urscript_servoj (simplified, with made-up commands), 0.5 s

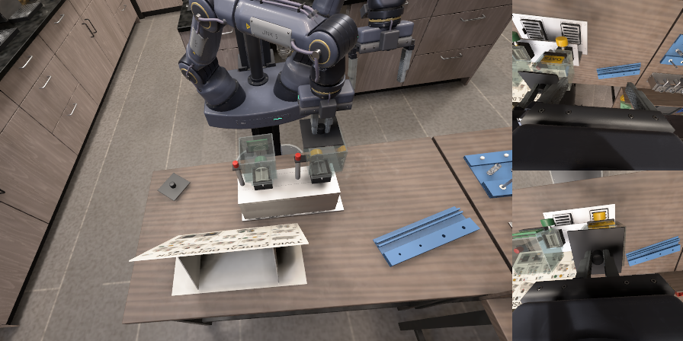R joints -49 55 -8 49 -7 90 46, 465 150 352, -1 0 -100, 2 100 0, 20. L joints -12 -12 -8 107 -24 67 7, 379 301 402, 34 1 -94, 0 100 0, 108. Torso joints 572. Base. Camera 896 22 832, -56 -7 -83, 6 99 -13
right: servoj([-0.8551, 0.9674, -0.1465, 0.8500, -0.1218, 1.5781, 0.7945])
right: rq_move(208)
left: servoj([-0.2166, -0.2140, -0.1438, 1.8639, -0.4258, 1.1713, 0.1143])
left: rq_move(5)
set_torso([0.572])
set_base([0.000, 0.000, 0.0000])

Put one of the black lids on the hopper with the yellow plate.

right: servoj([-0.8623, 1.0134, -0.1423, 0.7873, -0.1270, 1.5877, 0.7874])
right: rq_move(255)
left: servoj([-0.2169, -0.2137, -0.1439, 1.8637, -0.4250, 1.1715, 0.1140])
